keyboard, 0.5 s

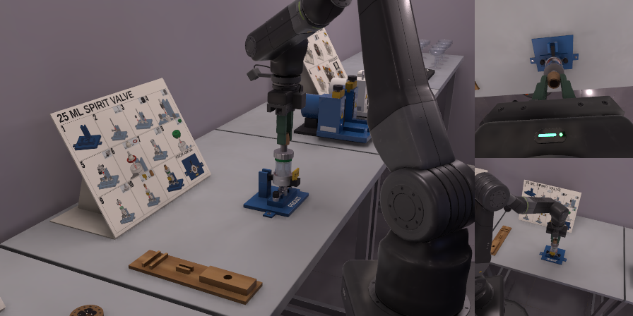R 113 405 1257, 0 100 0, 46 0 89, 25. Base. Camera 578, 0 34 94, 100 0 0

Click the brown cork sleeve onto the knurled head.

> a1 f19 x25
